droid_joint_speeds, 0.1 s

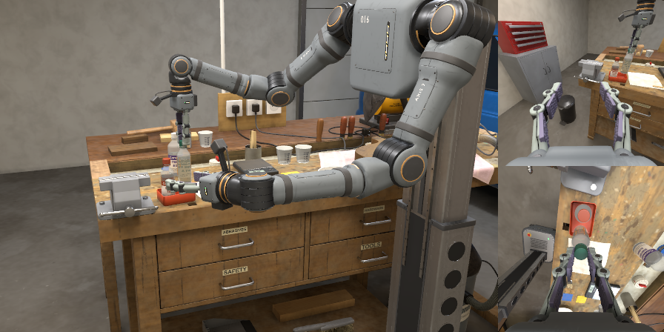R joints 27 37 81 35 -109 162, 516 -444 204, 0 0 -100, 21 -98 0, 23. L joints 17 -1 73 80 -65 94, 609 3 217, 42 -90 -14, -91 -42 0, 68. Torso joints 929. Camera 823 1019 571, -32 -90 -30, -94 34 0

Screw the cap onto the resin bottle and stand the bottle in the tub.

[0.01, -0.03, 0.00, -0.03, -0.01, 0.00, 0.87, 0.00, 0.00, -0.01, 0.00, 0.00, 0.00, 0.36, 0.000]
